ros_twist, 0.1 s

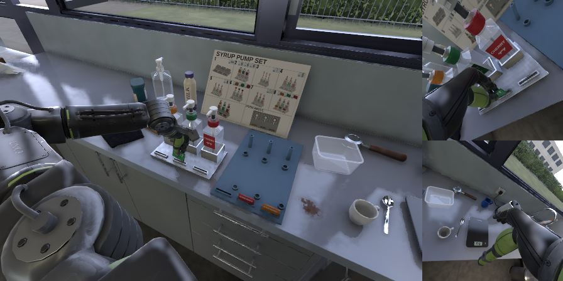R 585 -108 372, 0 0 -100, 100 0 0, 96, tips 15 -12 123, 21 106 124, 4 106 125, -13 107 122, -28 104 102. L 345 530 66, -17 9 -98, -92 -36 13, 0, tips 14 -41 124, 23 -53 126, 5 -54 125, -10 -42 56, -22 -42 51. Base. Head 48 41. Camera 79 66 575, 50 56 -66, 74 -67 0

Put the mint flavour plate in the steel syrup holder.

right_twist: {linear: {x: 0.000, y: 0.000, z: 0.000}, angular: {x: 0.00, y: 0.00, z: 0.00}}
right_gripper: {position: 0.096}
right_thumb: {thumb_x: 0.000, thumb_y: 0.000, thumb_z: 0.000}
right_index: {index_x: 0.000, index_y: 0.000, index_z: 0.000}
right_middle: {middle_x: 0.000, middle_y: 0.000, middle_z: 0.000}
right_ring: {ring_x: 0.000, ring_y: 0.000, ring_z: 0.000}
right_little: {little_x: 0.000, little_y: 0.000, little_z: 0.000}
left_twist: {linear: {x: 0.003, y: 0.006, z: -0.002}, angular: {x: 0.00, y: 0.00, z: 0.00}}
left_gripper: {position: 0.000}
left_thumb: {thumb_x: 0.000, thumb_y: 0.000, thumb_z: 0.000}
left_index: {index_x: 0.000, index_y: 0.000, index_z: 0.000}
left_middle: {middle_x: 0.000, middle_y: 0.000, middle_z: 0.000}
left_ring: {ring_x: 0.000, ring_y: 0.000, ring_z: 0.000}
left_little: {little_x: 0.000, little_y: 0.000, little_z: 0.000}
cmd_vel: {linear: {x: 0.000, y: 0.000}, angular: {z: 0.00}}
head: {pan: 0.00, tilt: 0.00}
